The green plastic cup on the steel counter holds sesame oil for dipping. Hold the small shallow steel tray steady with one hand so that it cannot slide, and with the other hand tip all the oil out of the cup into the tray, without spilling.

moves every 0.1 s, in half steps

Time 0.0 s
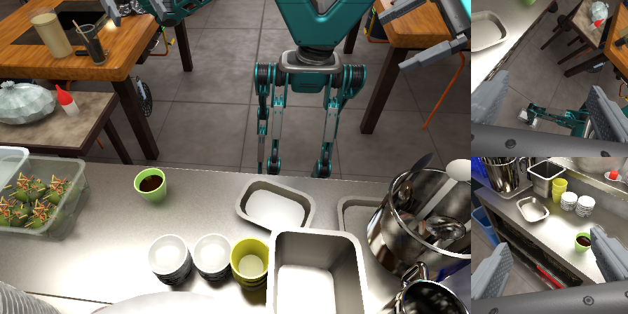C550 R448565408546546424423480440094e441596493 L568568373420560511481458588094e655585400

L500500500500500500493
R499512496503504500500 L494510491499496499500
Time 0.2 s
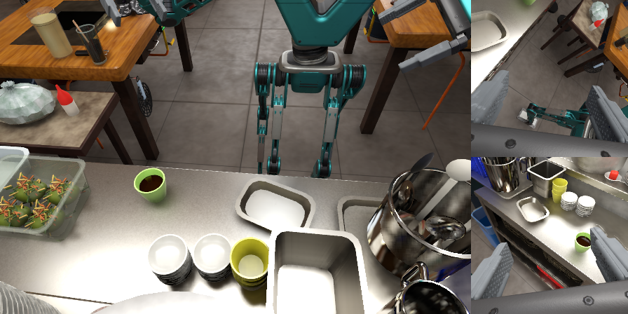C550 R448566407546546424422480440094e441596493 L568568373420560511480458588094e655585400

R496532490506508500500 L485524481496490496482
R492554483509514497500 L474540470496484493500
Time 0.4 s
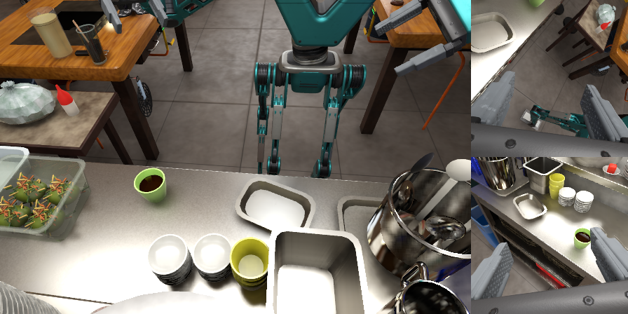C550 R447570406543548424420482443094e442597494 L566572370421561506475460588076e655586400

R490570476511520497500 L467550460495480489482
R491578467513524499500 L461558451492476489500
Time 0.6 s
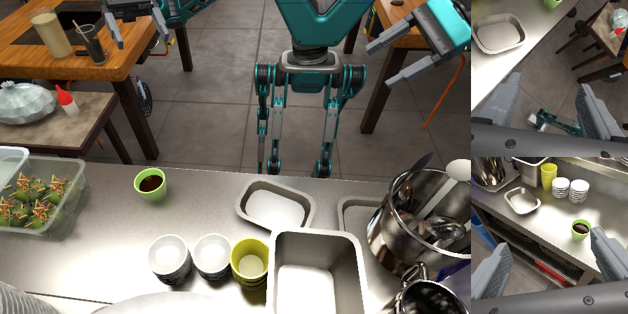C550 R446578403537551423415485449094e444599496 L562578365424565499467463587063e653587399

R489584457514524497500 L458564446490472487482
R491584450514526497500 L456566443492472486500
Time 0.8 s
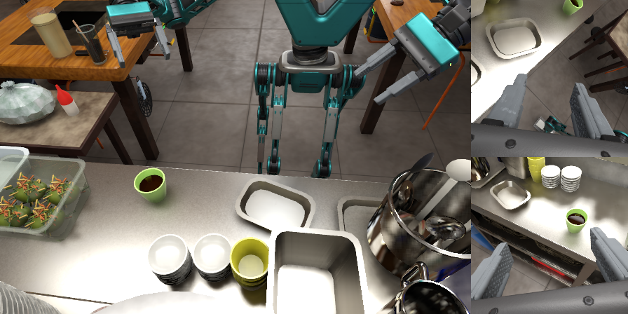C550 R445588398531555423411489456094e445601497 L557585359428569489456468584050e650588398

R491582445514528497500 L456566443490472487482
R494574439517526497500 L456566443490472487500
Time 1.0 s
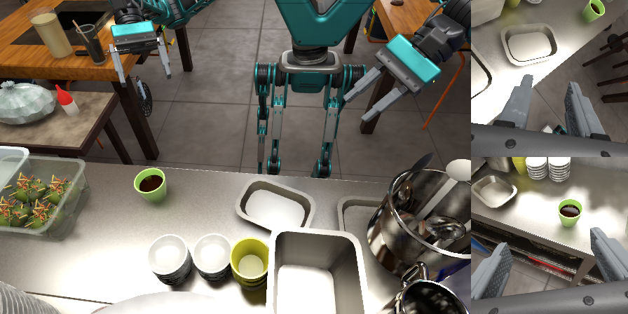C550 R444597391524560423407492465094e445600497 L552592353433571479446473580036e646589396

R495570435517526497500 L458566443490470487490
R497566431514526497500 L458566443490470487500
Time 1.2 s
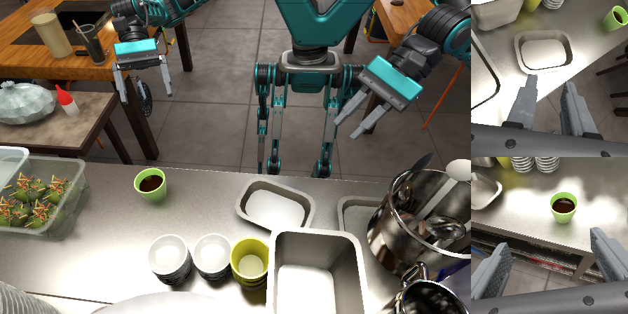C550 R444603386518563425404494472094e442598494 L549598348438573472439477576030e641590395

R500560425514526497500 L458568446492472486500
R501554424514526497500 L461566449492472486500
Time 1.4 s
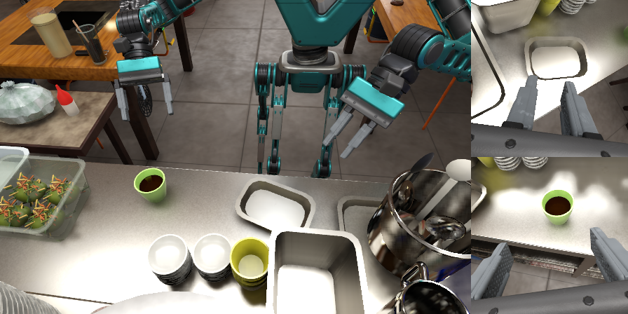C550 R444611376511568428401497483094e438594488 L543607341448576462428484568030e635592393

R500548425514526497500 L465566450490472487500
R500542428514526497500e490500415 L470564454490474487500
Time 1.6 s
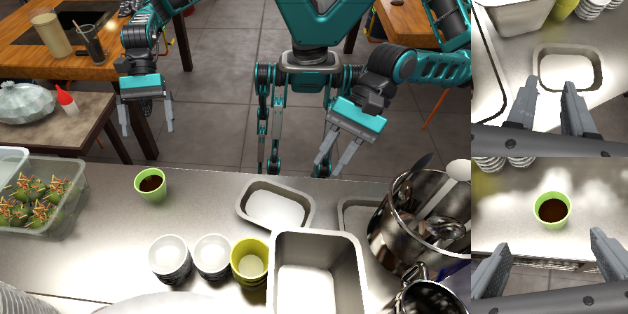C550 R444616369506571430401499490094e435591480 L540612337454577456422489562030e628593392

R498538429513524499500 L471564456492474489500
R502532434510522499500 L475558460493476490500
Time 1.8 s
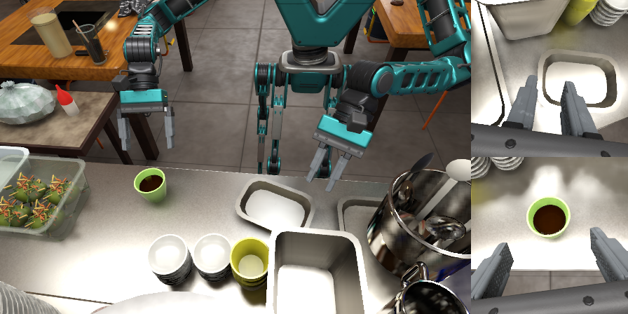C550 R444621360499575434400500501094e436594470 L536621331463577448415496553030e622595392

R504524443510518499500 L482550470494482491500
R503514460507512499500 L489534480494488494500
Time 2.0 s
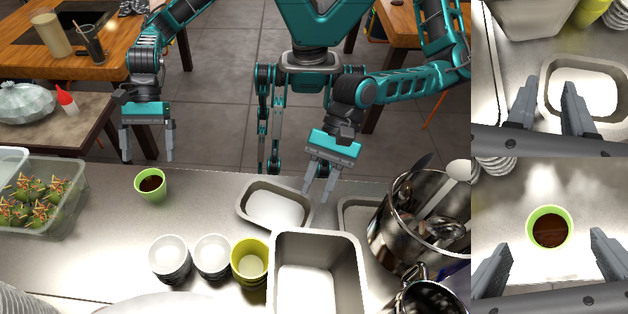C550 R445623355496577437400500506094e439597461 L535625328468577445413498549030e617596392

L496516490
R500500497
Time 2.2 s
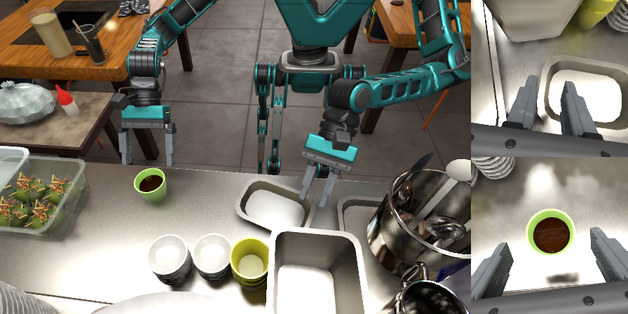C550 R445624353495578438400500508094e440598459 L534627327470577444412500547030e615596392

hold
L500500500500498500500
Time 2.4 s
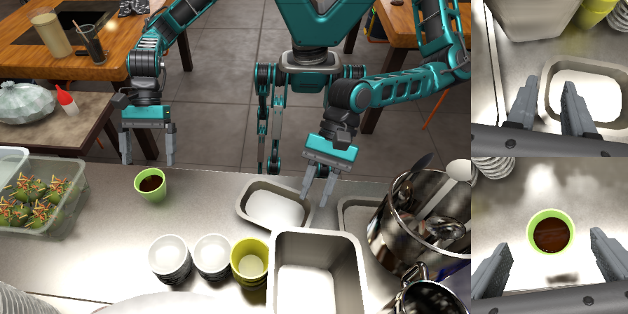C550 R445624353495578438400500508094e440598459 L534627327470577443412500547030e615596392

L500500500
hold
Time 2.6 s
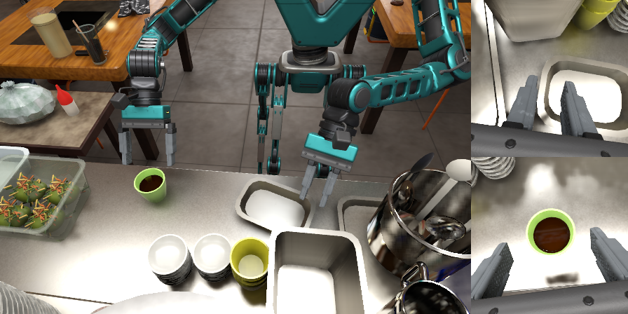C550 R445624353495578438400500508094e440598459 L534627327471577443411500546030e615596392

R499506499 L500506500
R500518494 L496518496
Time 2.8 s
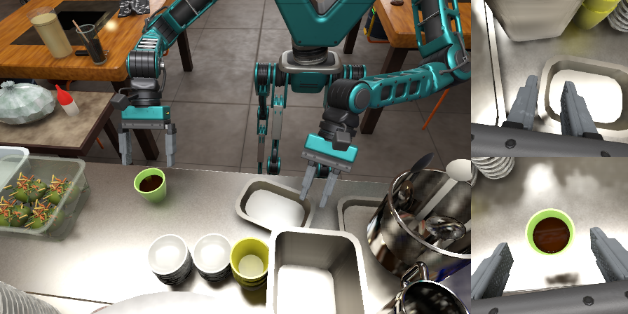C550 R445625353495578438400500508094e440598459 L534628327471577443411500546030e615596392

R500532489 L493532490
R499542484 L490544487
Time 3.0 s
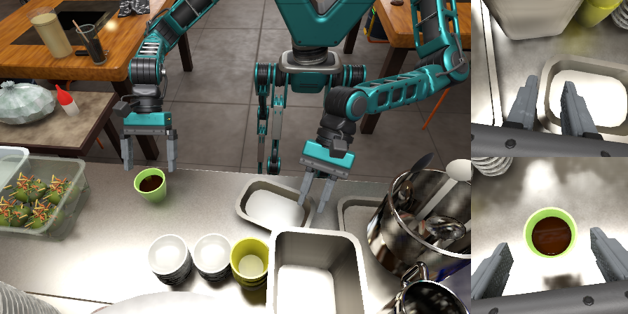C550 R445628352495578438400500508094e441600458 L533631326471577443411500546030e614597393

R497546483 L490546487
R499548482 L495538489
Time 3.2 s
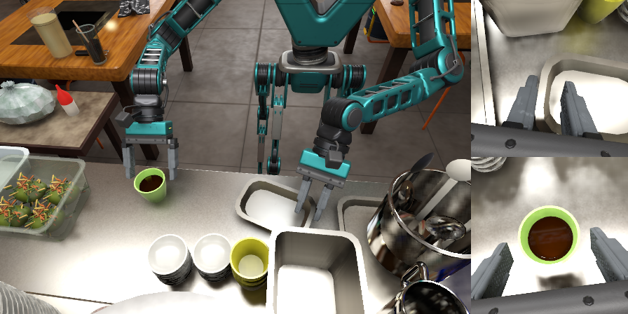C550 R445634350495578438400500508094e443602457 L532637324471577443411500546030e612598393

R497542483 L494528491
R499532487 L497518494
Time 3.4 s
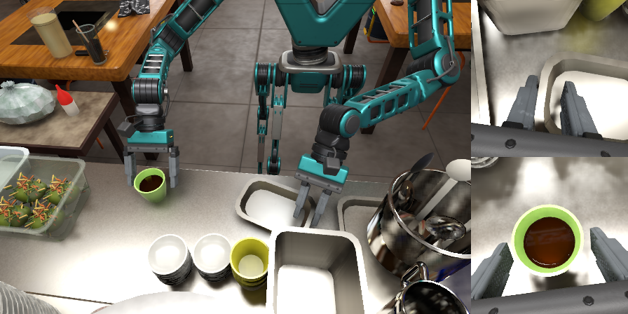C550 R444639348495578438400500508094e444603455 L532640324471577443411500546030e610599394

R500522492500500500496 L499510496500500500496
R499516493
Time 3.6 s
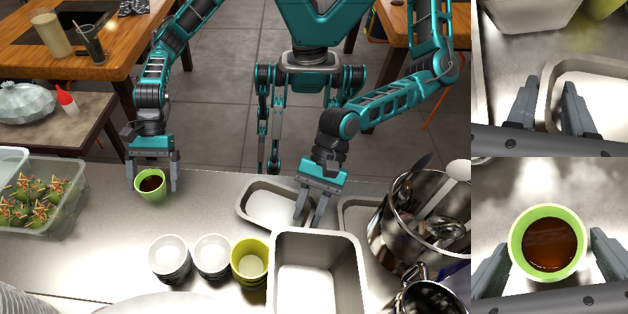C550 R445641347495578438400500508091e445604455 L532641323471577443411500546030e610599394

R499510496
R500506497500500500496 L499500501500500500496
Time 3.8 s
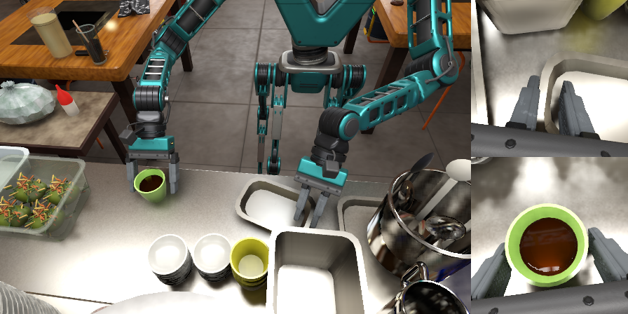C550 R444642346495578438400500508090e446605454 L532641323471577443411500546026e610599394

R500502500
R500500500500500500496 L500500500500500500496
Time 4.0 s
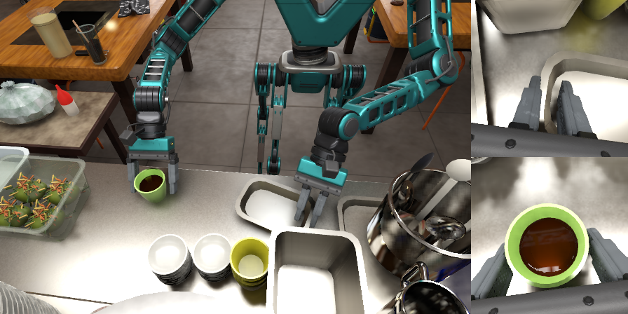C550 R444642346495578438400500508082e446605454 L531641323471577443411500546019e610599394

hold
R500500500500500500496 L500500500500500500496
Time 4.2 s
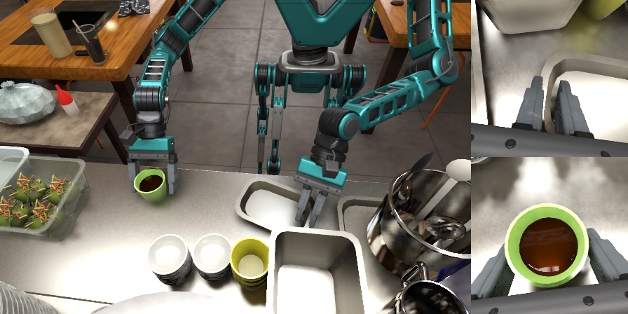C550 R444642346495578438400500508082e446605454 L531641323471577443411500546019e610599394

hold
R500500500500500500496 L500500500500500500496
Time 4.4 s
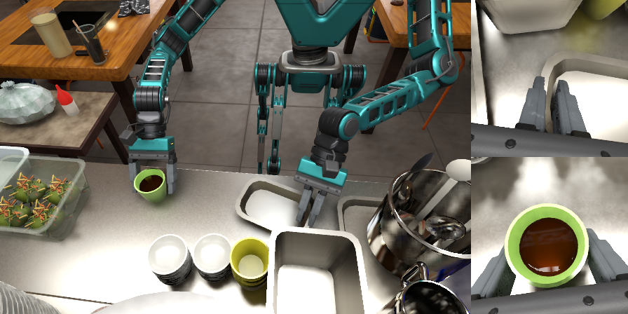C550 R444642346495578438400500508074e446605454 L531641323471577443411500546011e610599394

hold
R500500500500500500496 L500500500500500500497
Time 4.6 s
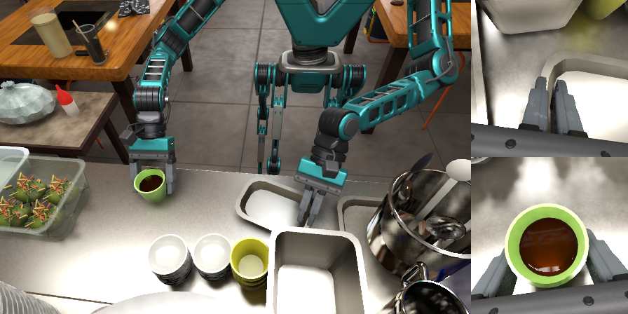C550 R444642346495578438400500508074e446605454 L531641323471577443411500546011e610599394

hold
R500500500500500500496 L500500500500500500497
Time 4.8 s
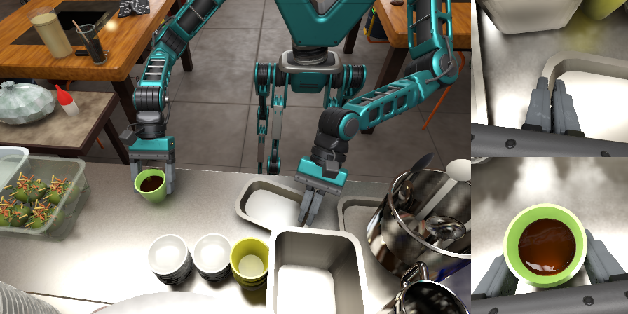C550 R444642346495578438400500508070e446605454 L531641323471577443411500546007e610599394

hold
R500500500500500500496
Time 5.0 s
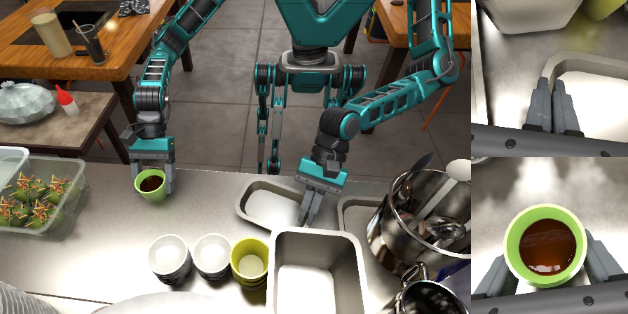C550 R444642346495578438400500508069e446605454 L531640323470577444411499546006e610599394

hold
hold
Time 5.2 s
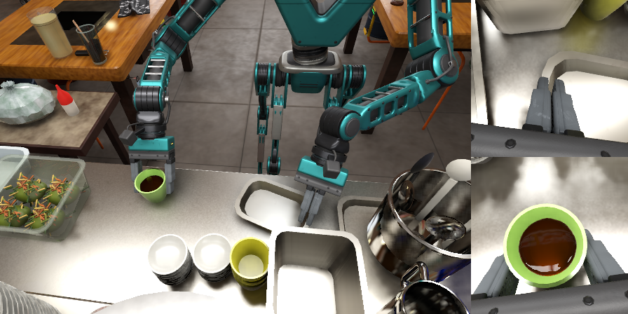C550 R444642346495578438400500508069e446605454 L531641323470577444411499546006e610599394

hold
hold
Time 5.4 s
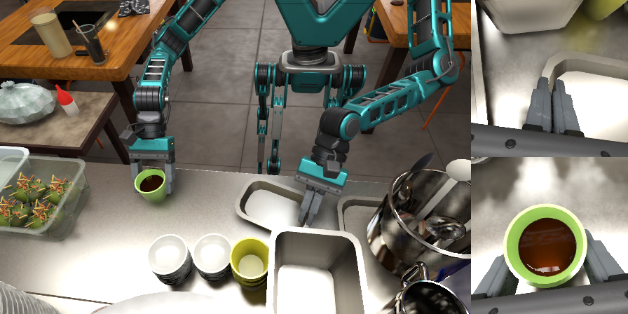C550 R444642346495578438400500508069e446605454 L531641323470577444411499546006e610599394

R500490500
R503478500
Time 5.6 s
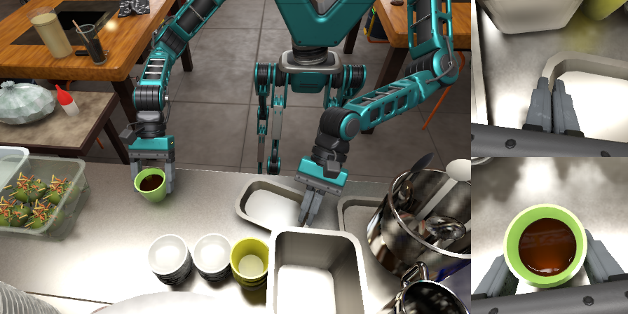C550 R445640346495578438400500508069e446604454 L531641323470577444411499546006e610599394

R509462497500496503500
R520452495500488503500
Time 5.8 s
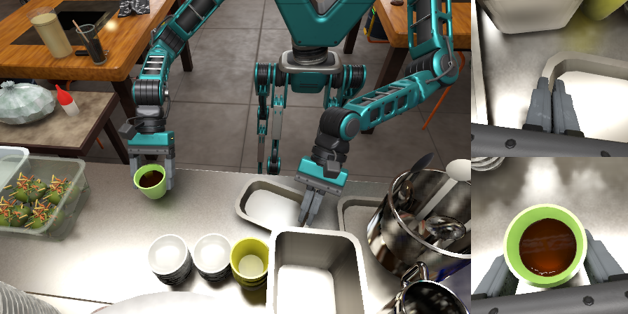C550 R446636346496578438400499506069e445603453 L531641323470577444411499546006e610599394

R541450488501478507500
R563456481501468510500
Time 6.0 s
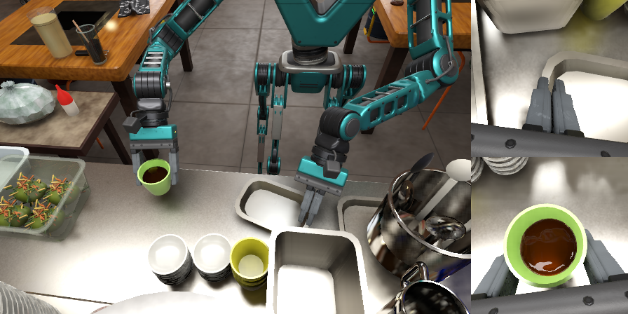C550 R451631344499578438400496496069e444602452 L531641323470577444411499546006e610599394

R574468478501464510500
R577482478501464510500
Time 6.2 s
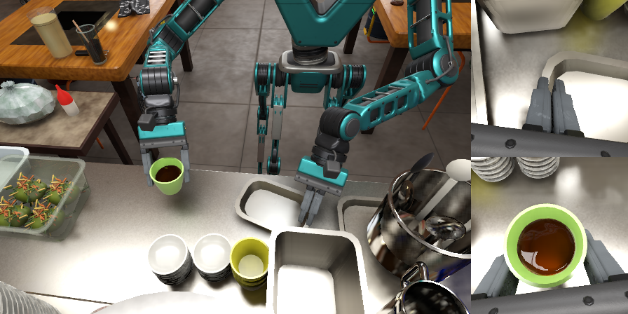C550 R458628343503579438401493485069e445601448 L531641323470577444411499546006e610599394

R577492478501464510500
R577496478501464510500
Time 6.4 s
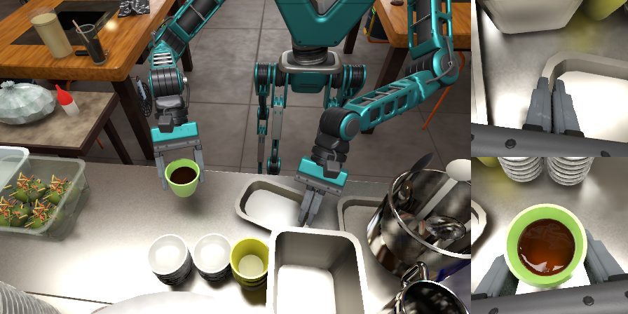C550 R468627340510579440406488469069e447601444 L531641323470577444411499546006e610599394

R575498480501464510500
R575500480501464510500
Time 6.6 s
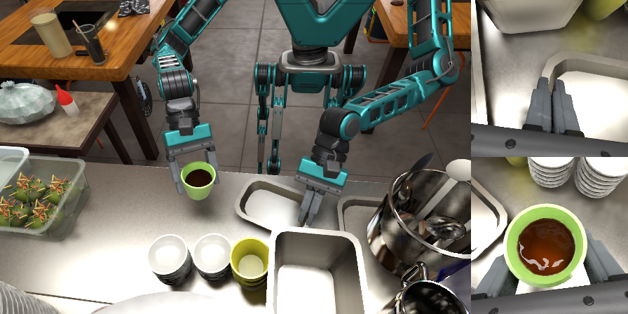C550 R477627337515580442412485456069e449601439 L531641323470577444411499546006e610599394

R578504480503466511500
R578506480503466511500
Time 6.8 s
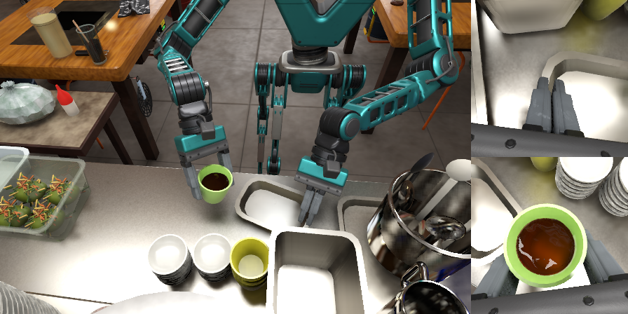C550 R485627335519582445419481444069e452600435 L531641323470577444411499546006e610599394

R572506480500468508500e536504462
R562506484498474507500
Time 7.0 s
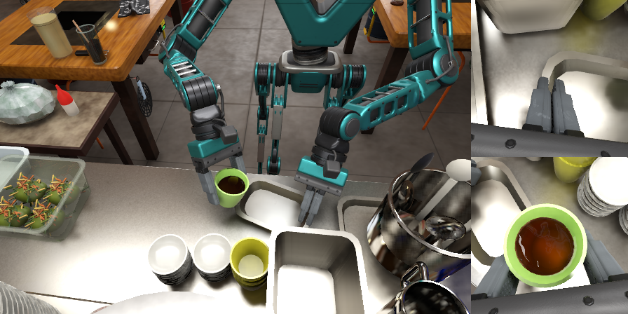C550 R493628333523582448427479435069e456601430 L531641323470577444411499546006e610599394

R547506488500482506500
R528504492501488504500
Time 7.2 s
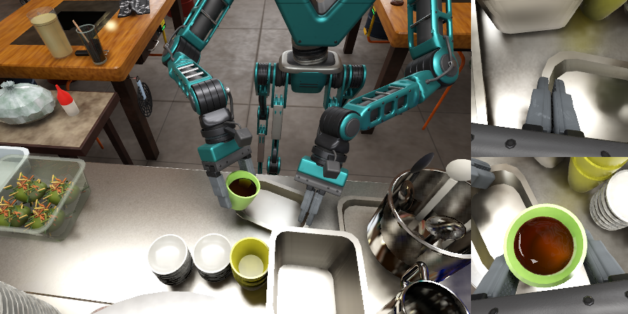C550 R498629332524583449431478431069e459601427 L531641323470577444411499546006e610599394

R513502496
R504500499
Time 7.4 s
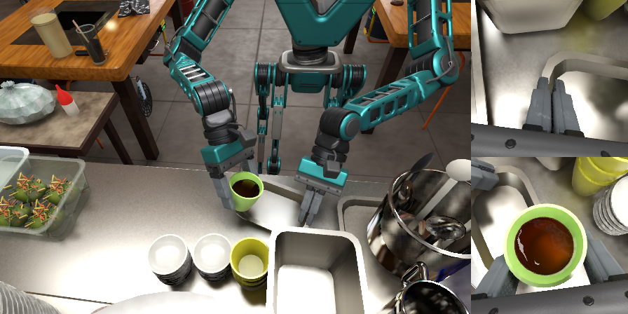C550 R499629332524583450432477430069e460600426 L531641323470577444411499546006e610599394

hold
hold
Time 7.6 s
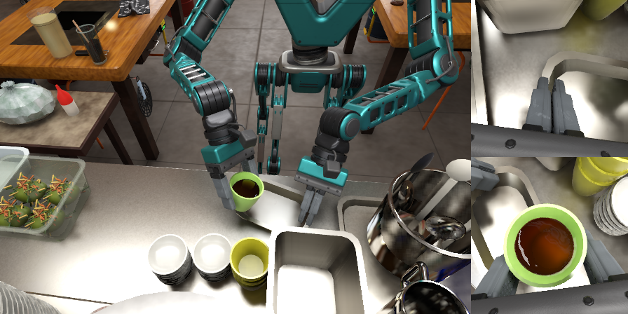C550 R499629332524583450432477430069e460600426 L531641323470577444411499546006e610599394

hold
hold
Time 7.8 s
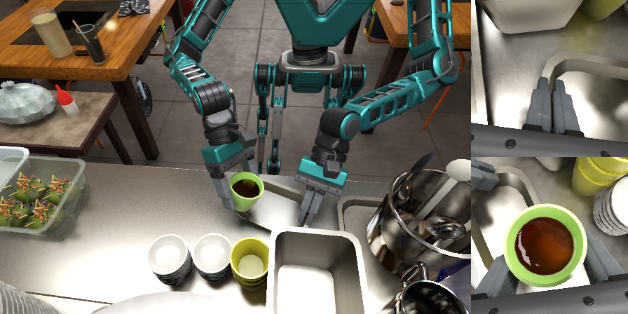C550 R499629332524583450432477430069e460600426 L531641323470577444411499546006e610599394

R500500497499494504500
R500500494497486508500
